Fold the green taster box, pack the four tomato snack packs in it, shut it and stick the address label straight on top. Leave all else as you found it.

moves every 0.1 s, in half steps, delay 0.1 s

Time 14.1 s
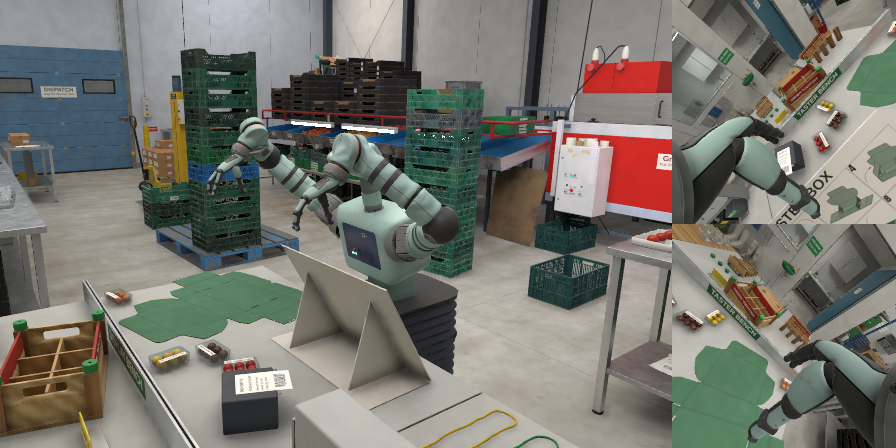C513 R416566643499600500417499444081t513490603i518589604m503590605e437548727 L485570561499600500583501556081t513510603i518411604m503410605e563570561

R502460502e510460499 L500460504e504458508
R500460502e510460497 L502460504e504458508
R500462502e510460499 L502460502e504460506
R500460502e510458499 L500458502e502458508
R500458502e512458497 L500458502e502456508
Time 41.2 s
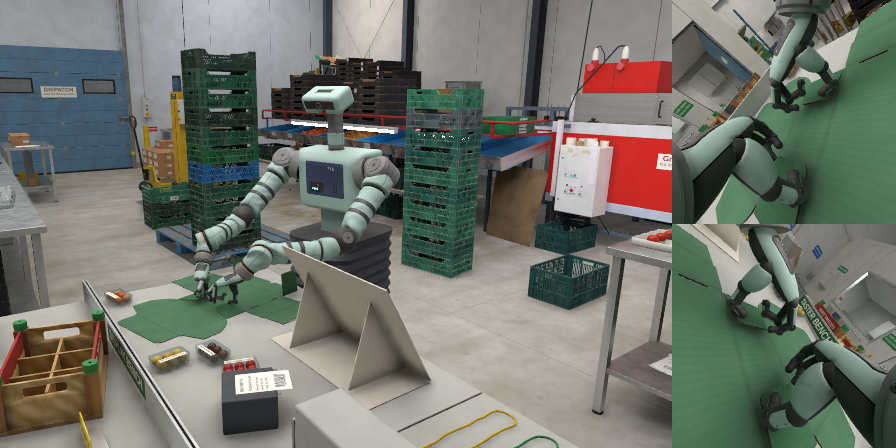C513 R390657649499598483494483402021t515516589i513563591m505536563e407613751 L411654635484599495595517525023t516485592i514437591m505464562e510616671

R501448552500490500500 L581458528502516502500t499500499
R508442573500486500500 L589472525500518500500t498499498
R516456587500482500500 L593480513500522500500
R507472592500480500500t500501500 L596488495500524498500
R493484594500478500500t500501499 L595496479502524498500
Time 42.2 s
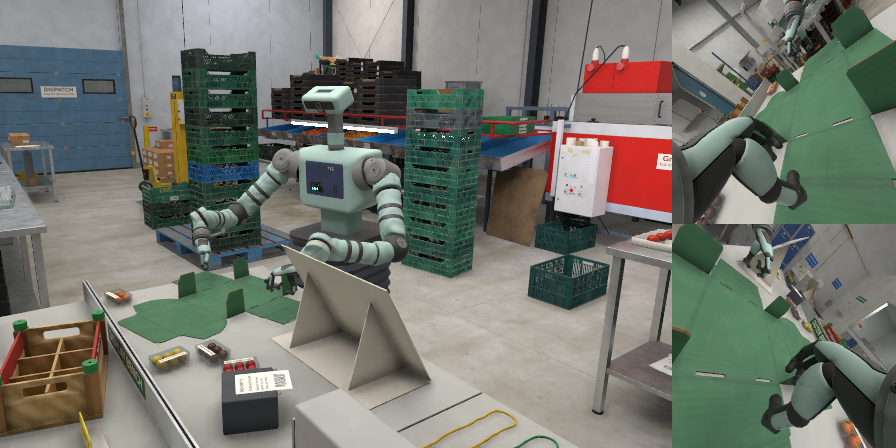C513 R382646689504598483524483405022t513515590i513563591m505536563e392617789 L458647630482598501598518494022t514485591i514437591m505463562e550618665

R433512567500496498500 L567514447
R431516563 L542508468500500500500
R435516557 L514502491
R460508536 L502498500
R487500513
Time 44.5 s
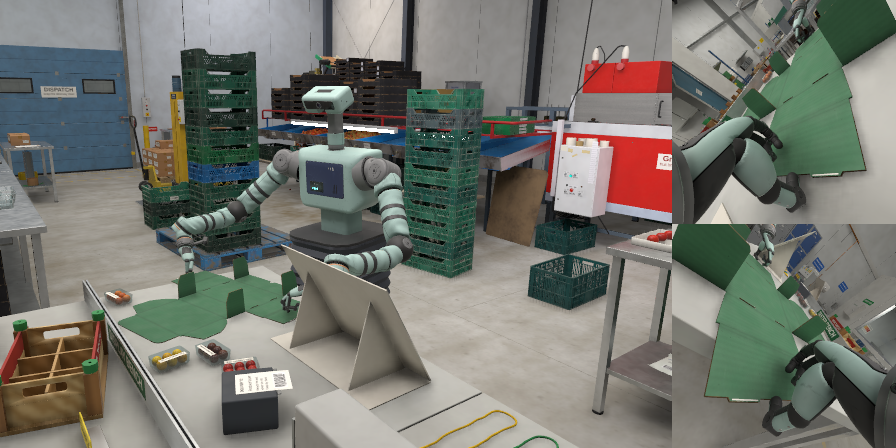C513 R365657705504599485528484405024t511514591i513563591m505536563e391616795 L467657622484599501598516493024t511487591i514437591m505464562e551618665

R529446477522500505500t504502499e475472473 L473446525499498478500t503496498
R536454470528500507500t504503499 L464454532499498472500t504496498
R538464468528500507500t505503499 L460464534497500472500t505496498
R525480479516502505500t505503499 L473480523499500482500t506496499
R508496494504502500500t505503500 L492496508500500496500t506496499
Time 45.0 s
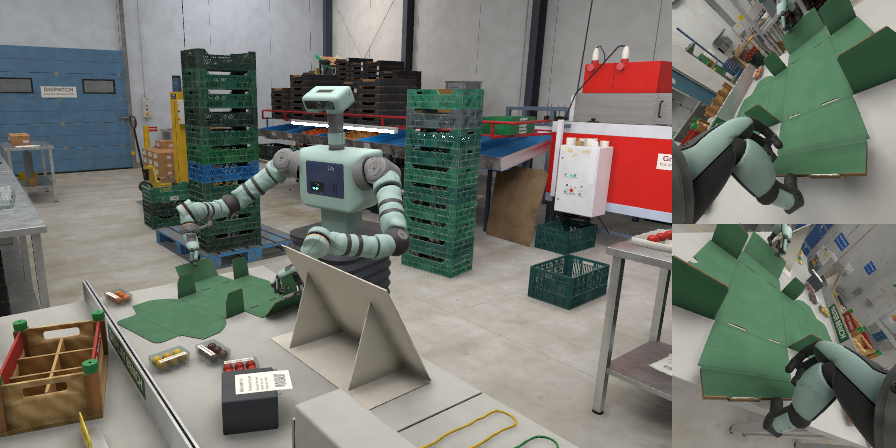C513 R372645699498600506528506404023t512515590i513563591m505536563e385608787 L460645628506600499600494493023t512485590i514437591m505464562e544609657

R491508512490500495500t504503500 L512510495501500510500t505497500
R479518525480498493500 L527522485503500520500t504497500
R473526529476500493500 L531530480503500524500e530536532
R471520527476502495500 L531522478503498526500t502498501
R466482530480500497500t499500501 L535484474501498522500t498501501
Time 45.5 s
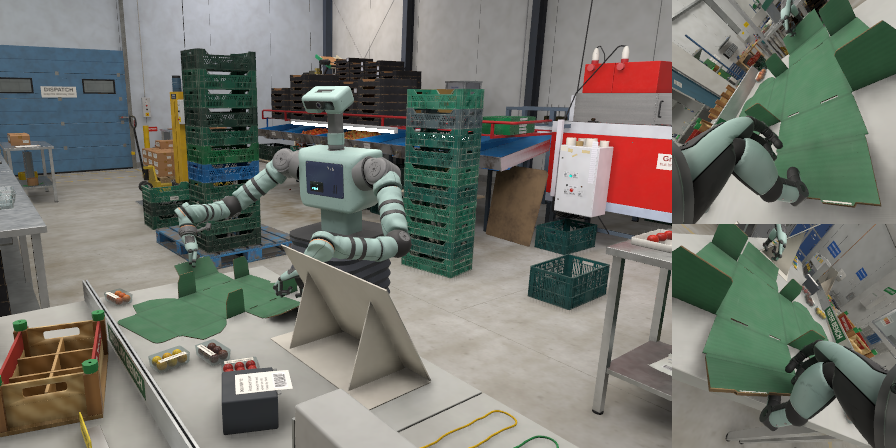C513 R368649703503600492528492404020t516517590i513563591m505536563e388613794 L464649625492600501599508493020t517482590i514437591m505463562e550616663

R466448532486500497500t497499501 L537448472499500514500t497502501
R481456519492500498500t497498500 L525456483500500508500t497502500
hold
R500496502t499499500 Lt499501500
hold
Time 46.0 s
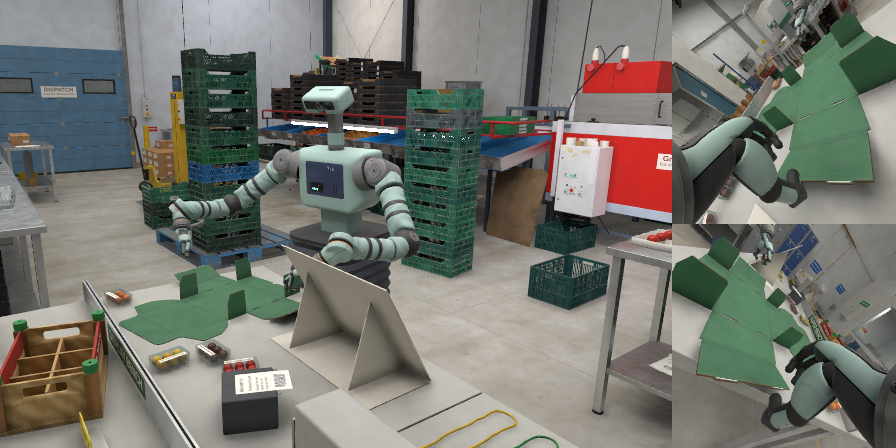C513 R362642707505598483528483405022t514516590i513563591m505536563e387611798 L470642620482598501598518493021t514484590i514437591m505464562e555613662

hold
Lt500504504i499494503m500499504
Lt500515510i500479505m499490520
Lt500529509i502463502m498461534
Lt499539499i504463497m498434526
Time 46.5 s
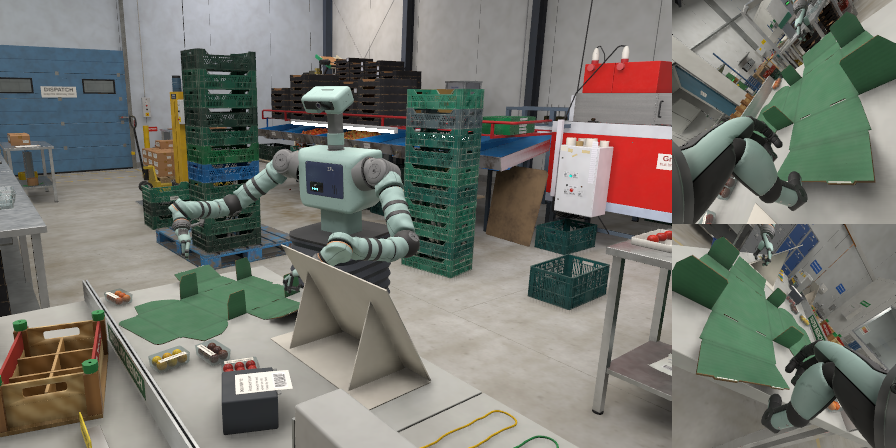C513 R362642707505599484528483405022t514516591i513563591m505536563e387611798 L470642620483598501598518493037t514492597i513425596m504460574e555613662

Lt498534490i505475494m499434509
Li503486494
Lt500509492
hold
hold
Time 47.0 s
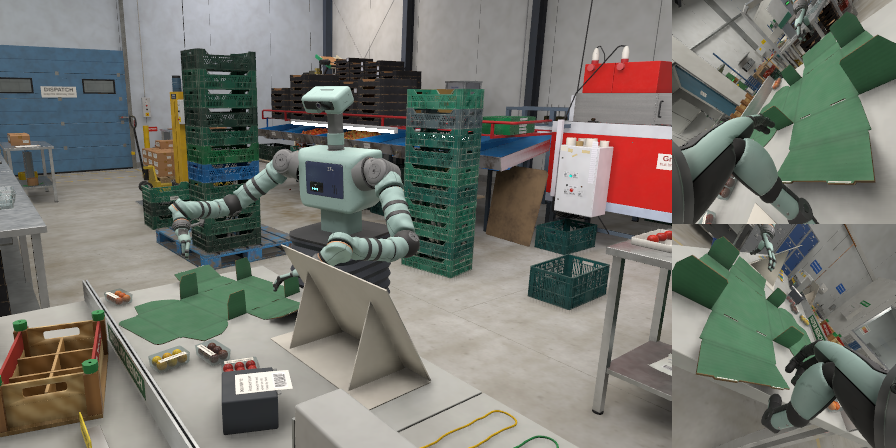C513 R362642707505599484528483405022t514516591i513563591m505536563e387611798 L470643620483598501598517493081t512531590i517390590m503390591e555613662

Rt500496504i500506503m500501504
Rt500485510i500521505m499511520
Rt500471509i502537502m498539534
Rt500461499i504537497m498566526
Rt498466489i505525494m499565509
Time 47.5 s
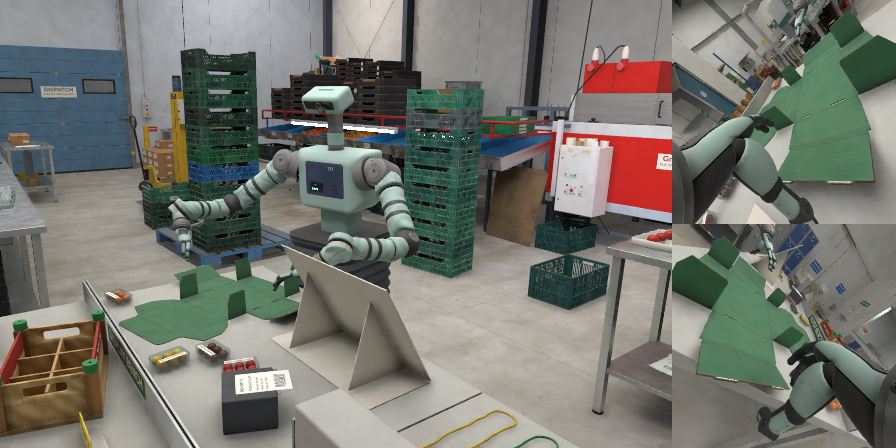C513 R362642707505599484528483405079t514490601i515597596m503567596e387611798 L470643620483598501598517493081t513531589i517390590m503389591e555613662

Ri503514494
Rt499491492m501518493
hold
R506496498t501502502i500497502m500498502 L502494504502498500500t500498502i500503502m500503502
R527486483t501509507i500491507m500491507 L503480516512490505500t500492507i500509507m500508507
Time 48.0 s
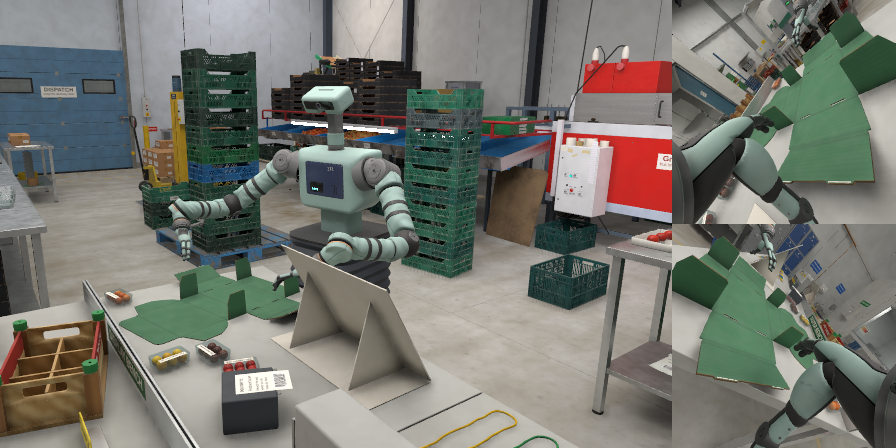C513 R362642707505599484528483405081t512469590i518610590m503610591e387611798 L470642620483598502598518494081t513531590i517390590m503390591e555613662

R548476466504500502500t500511508i500487509m500488509 L504466530520482509500t500489509i500512509m500512509
R558470459t500510507i500488509m500488509 L506460536524478509500t500490508i500511509m500512509
R560470459504500500500i500488508m500488507 L506458536525478511500t500493505i500505504m500506504
R560472459504500500500t500504503i500491506m500492505e500500464 L504460536525478511500t500495502i500504502m500504502
R558472459504500500500t500504502i500493504m500495503 L504462536526478509500t501496501i500503501m500502501
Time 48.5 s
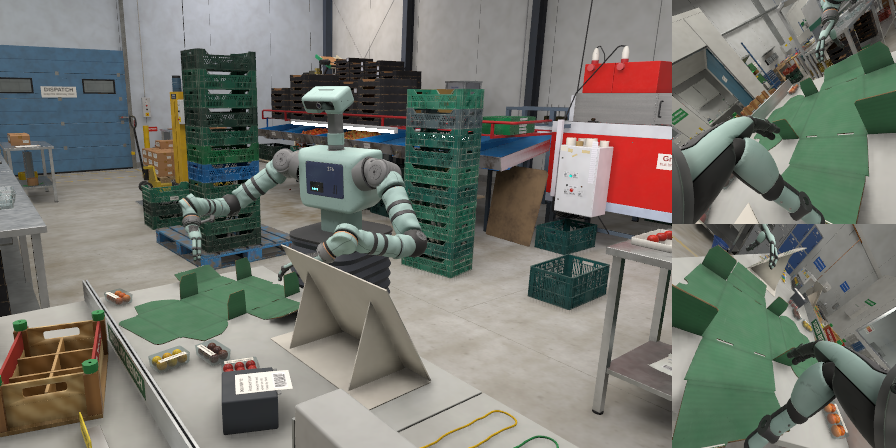C513 R377636696503599487528487405081t513481599i517593602m503593603e386610792 L470632630471594518595525518081t513519600i517402600m503402601e563614665

R556470459504500500500t500505503m500497502 L504462536525478511500t500498500
R558470459504500500500t500507503 L502466536525478511500t501500500
R558470459504500500500t500505501i500493502m500496501 L502476538525478511500
R558474461504500502500t500501500i500501500m500499500 L500488540523480511500t499501500e512522531
R558480459t500501501 L496502542524480509500t499500500e508530538
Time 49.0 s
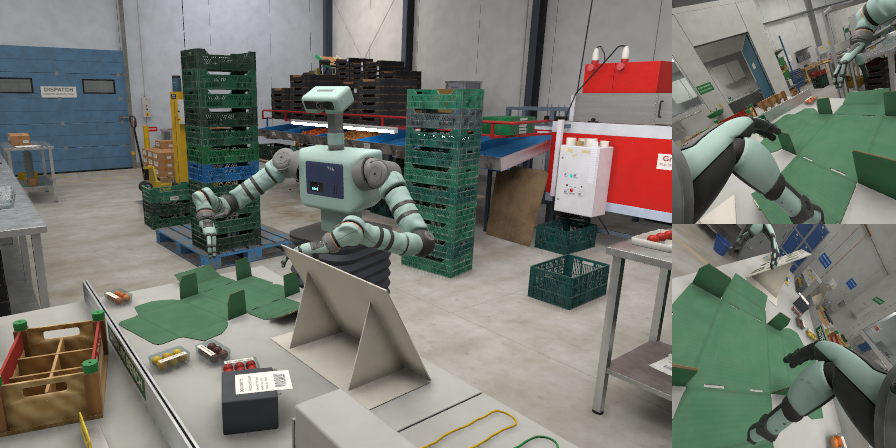C513 R393629685502600492527492404081t513489602i517584606m503589605e386607780 L470625640456584531585528544081t514517600i517405600m503404602e569616671

R560488457502500500500t500501501 L494512544526478509500
R560500457504500500500 L494522544525478511500
R558510457504500500500e525510445 L494526544523478511500
R556516457504502500500e531514445 L494528546524478509500
R556518457504502502500 L492530546526478509500
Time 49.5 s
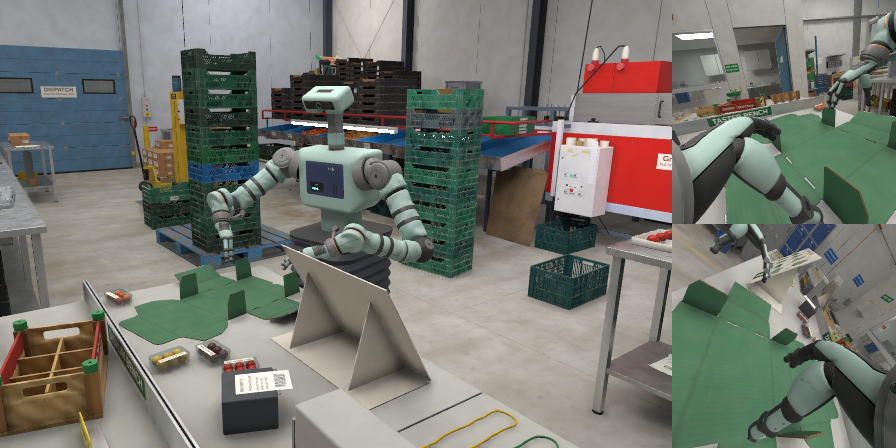C513 R410630672501600496527496404081t513490603i517588605m503590605e392608765 L467631652441571539571522567081t513517600i517405600m503404602e571627686

R556520457504500502500 L492528546526478509500
R554520457 L492528546524478509500
R554524459502500500500 L492528546523478511500
R550532462 L492530548523478511500
R539546472502500500500 L492532548523478511500
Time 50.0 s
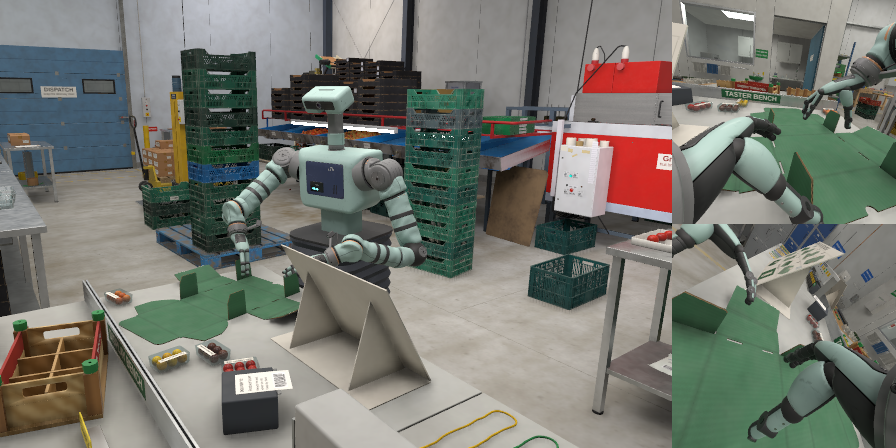C513 R425638660500600499527499404081t513490603i517588605m503590605e401610752 L464640665426554539552510585081t513517600i517405600m503404602e567636709

R527558481 L488538543521480513500
R519566487 L474558533515488519500
R512564491 L467570518507494520500e487504513
R506540494 L480546507501498512500e492502498
R502510500 L494514502e498500496
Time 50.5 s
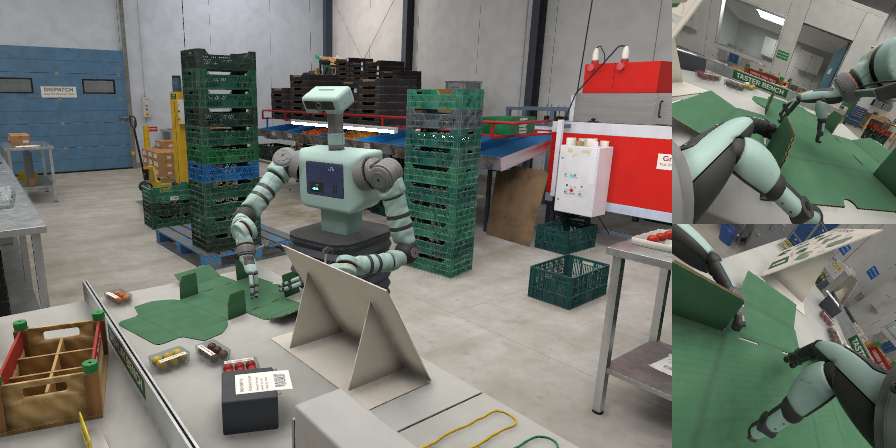C513 R430654656500600500527500404081t513490603i517588605m503590605e409614750 L458653671415537536542507591081t513517600i517404600m503404602e564638720

L500500502500500500500
hold
hold
hold
hold
R498496502
